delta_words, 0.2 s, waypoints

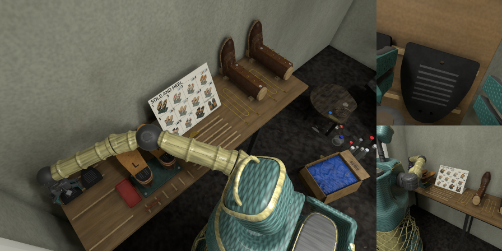R -645 1267 406, -1 100 0, -76 -1 -65, 109. Base. Camera 1299, -2 84 54, 100 3 0

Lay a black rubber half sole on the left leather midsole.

R away 1 tipaway 0
